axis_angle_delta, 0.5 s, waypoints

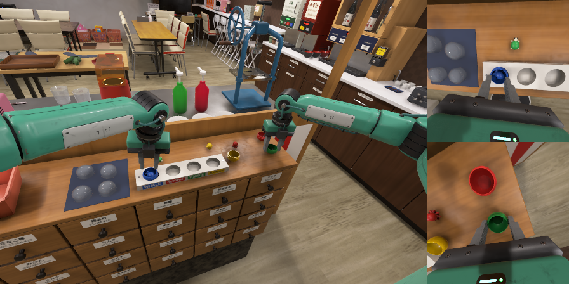R 620 -427 26, 0 -1 -100, -35 -94 1, 47. L 658 49 68, 12 8 -99, -26 -96 -11, 30. Camera 183 110 525, 68 -40 -61, -45 -89 9

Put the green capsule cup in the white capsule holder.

right position: 0.0 0.0 0.0; rotation: 0.36 -0.53 -0.77 0.6; gripper: 4.4
left position: 0.0 0.1 1.0; rotation: -0.55 0.84 0.00 8.1; gripper: 5.8
